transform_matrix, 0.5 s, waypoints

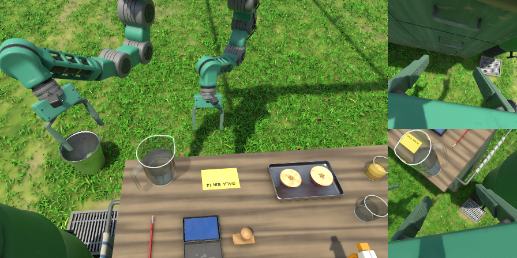R 518 -465 412, 40 33 -85, 66 -75 2, 104. L 410 -41 184, 51 -13 -85, -24 -97 0, 104. Base. Camera 1008 -249 955, -61 15 -78, 25 97 -1
right matrix: 0.637 0.656 0.404 0.518 0.569 -0.754 0.328 -0.465 0.520 0.020 -0.854 0.412; gripper: 0.104
left matrix: 0.823 -0.240 0.515 0.410 -0.202 -0.971 -0.129 -0.041 0.531 0.003 -0.848 0.184; gripper: 0.104
base: 0.000 0.000 0.000

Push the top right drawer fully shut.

done
